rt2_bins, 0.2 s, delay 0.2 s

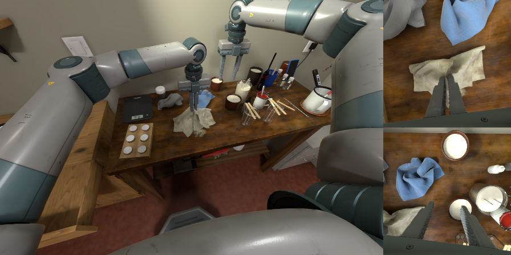R 698 -359 325, 0 0 -100, -14 -99 0, 60. L 592 -149 246, 0 -1 -100, -6 -100 1, 7. Base. Head -14 50. Camera 131 -22 676, 61 -16 -77, -25 -97 0

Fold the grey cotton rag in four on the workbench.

0 128 128 128 128 128 128 136 120 136 145 128 128 128 242 128 128 128 128 128
